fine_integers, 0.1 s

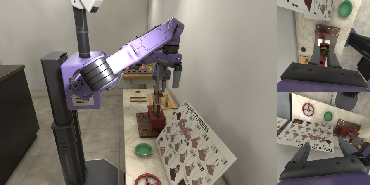R 439 -312 411, 0 0 -100, -41 91 0, 94. L 464 -104 276, 0 0 -100, -100 4 0, 27. Base. Camera 229 -991 673, 12 90 -41, 99 -12 1
43875,-31182,41126,6516,-30710,10,9400,46374,-10361,27600,-21706,22687,-30,2717,0,0,0

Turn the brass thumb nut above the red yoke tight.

43851,-31192,41169,6513,-30719,21,9400,46356,-10287,27584,-18891,25083,-29,0,-1,-2,0
